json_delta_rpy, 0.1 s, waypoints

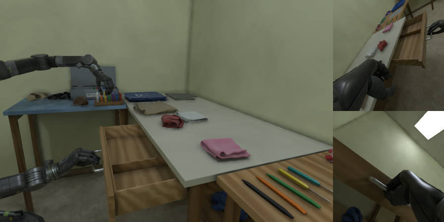R 519 -172 719, 94 -1 -35, 35 0 94, 0, tips 16 45 123, 21 53 126, 5 47 123, -12 48 121, -27 58 109. L 602 267 927, 5 -7 -100, -64 77 -9, 25, tips 15 -27 124, 21 -67 125, 4 -67 125, -12 -67 122, -28 -69 109. Base. Camera 498 -939 1139, 39 88 -26, 92 -39 4

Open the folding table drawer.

{"right": {"position": {"x": -11.2, "y": -1.5, "z": 1.1}, "rotation": {"roll": 0.4, "pitch": -0.4, "yaw": -0.5}, "thumb": {"thumb_x": 2.4, "thumb_y": 26.6, "thumb_z": -14.4}, "index": {"index_x": -2.3, "index_y": -20.5, "index_z": -9.1}, "middle": {"middle_x": -0.1, "middle_y": -4.7, "middle_z": -2.6}, "ring": {"ring_x": 0.3, "ring_y": -1.7, "ring_z": -0.8}, "little": {"little_x": -0.1, "little_y": -1.3, "little_z": -0.1}}, "left": {"position": {"x": -0.4, "y": -0.4, "z": 0.4}, "rotation": {"roll": 0.1, "pitch": -0.1, "yaw": 0.5}, "grip": 0.27, "thumb": {"thumb_x": -0.1, "thumb_y": 0.1, "thumb_z": 0.0}, "index": {"index_x": -0.9, "index_y": 0.1, "index_z": 0.0}, "middle": {"middle_x": 0.0, "middle_y": -0.2, "middle_z": 0.1}, "ring": {"ring_x": 0.0, "ring_y": -0.1, "ring_z": 0.0}, "little": {"little_x": 0.1, "little_y": 0.1, "little_z": -0.1}}, "base": {"forward": -0.7, "left": 0.4, "turn_left": 0.0}}
